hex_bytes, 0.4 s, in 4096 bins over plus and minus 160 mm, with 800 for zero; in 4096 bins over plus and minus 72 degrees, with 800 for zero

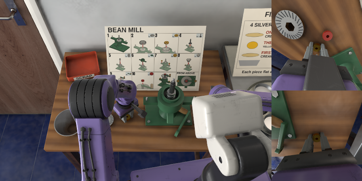R 285 962 446, 0 100 0, 99 0 15, 27. L -65 962 480, -1 100 0, 77 1 64, 26. Base. Camera 979, -2 84 54, 100 3 0

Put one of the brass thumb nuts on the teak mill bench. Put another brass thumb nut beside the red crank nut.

80180480A7FF8098048948007FF8097FD809802875800800800
